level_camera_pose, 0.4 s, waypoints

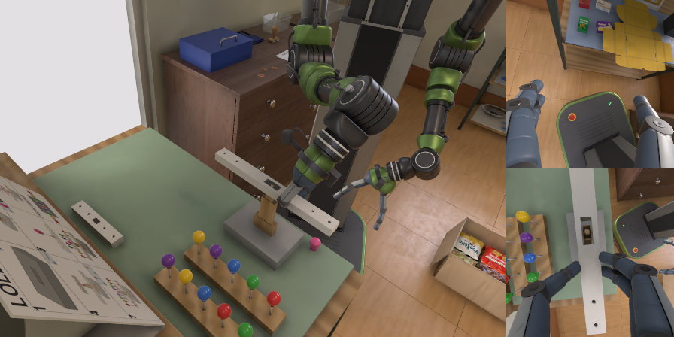R 129 486 490, -18 96 22, 65 -5 76, 24, tips 0 -20 144, 12 21 146, -12 21 146. L 403 750 721, -45 83 -32, -76 -16 63, 126, tips 0 75 145, 12 -74 147, -12 -74 147. Base. Camera 1455, 7 65 76, 99 -10 0
R532621372482596522565495576024t500500500i500500500m500500500 L601687430455583468424484563126t500500500i500500500m500500500 B500500500

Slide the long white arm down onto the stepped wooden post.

R532624372481596522565495576009t500522491i500478491m500479492
